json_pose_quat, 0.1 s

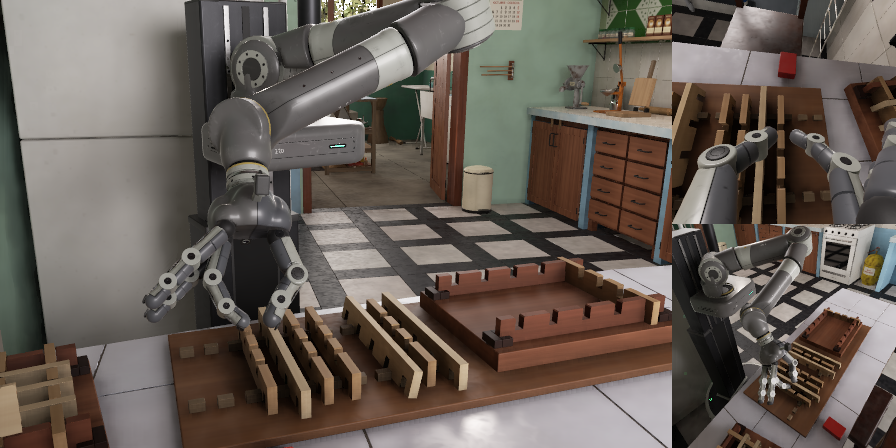R 508 -236 103, 59 -23 -77, -28 -96 7, 16, tips 0 -21 176, 30 125 157, 0 18 178, -30 125 156. Base. Camera 1189 -522 415, -83 50 -26, 51 86 0
{"arm": {"position": [0.508, -0.236, 0.103], "rotation": [0.079, 0.934, -0.121, 0.326], "gripper": 0.016, "thumb": [0.000, -0.021, 0.176], "index": [0.030, 0.125, 0.157], "middle": [0.000, 0.018, 0.178], "ring": [-0.030, 0.125, 0.156]}, "base": [0.000, 0.000, 0.000]}

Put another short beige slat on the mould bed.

{"arm": {"position": [0.507, -0.238, 0.099], "rotation": [0.080, 0.934, -0.122, 0.326], "gripper": 0.015, "index": [0.030, 0.124, 0.157], "ring": [-0.030, 0.126, 0.156]}}
